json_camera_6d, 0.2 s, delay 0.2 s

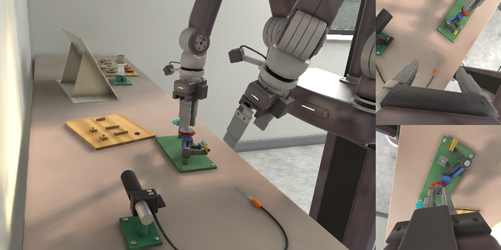R -1 -7 981, -8 94 34, -55 24 -80, 20. L 120 11 717, -29 70 65, 69 -32 65, 94. Base. Camera 419, 7 -94 -34
{"right": {"position": [-0.001, -0.007, 0.981], "rotation": [0.834, 0.249, -0.493, -0.546, 0.243, -0.802], "gripper": 0.020}, "left": {"position": [0.120, 0.011, 0.717], "rotation": [-0.661, -0.639, 0.395, 0.693, -0.317, 0.648], "gripper": 0.094}, "base": [0.000, 0.000, 0.000]}

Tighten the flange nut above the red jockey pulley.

{"right": {"position": [-0.001, -0.005, 0.981], "rotation": [0.839, 0.248, -0.485, -0.539, 0.248, -0.805], "gripper": 0.020}, "left": {"position": [0.120, 0.011, 0.717], "rotation": [-0.661, -0.638, 0.395, 0.693, -0.317, 0.647], "gripper": 0.094}, "base": [0.000, 0.000, 0.000]}
